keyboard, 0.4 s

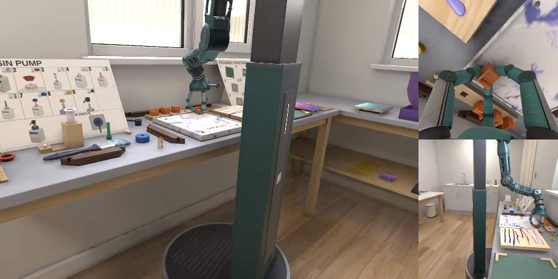R -38 284 1347, 0 100 0, -54 0 -84, 33, tips 0 -24 152, 21 12 152, -22 13 152. Base. Camera 1086, 1 31 95, 100 -5 0

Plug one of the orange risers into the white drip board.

> z3 thumb 0 -12 4 index 16 6 6 middle -16 7 6
